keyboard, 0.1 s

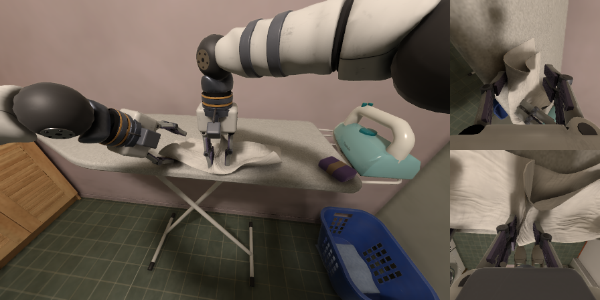R -16 251 311, 0 100 1, 100 0 -6, 29. L -143 226 342, 31 67 67, 28 -74 61, 70. Camera 1151, 0 57 82, 100 0 0

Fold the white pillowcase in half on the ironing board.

R> x1 L> d1 w1
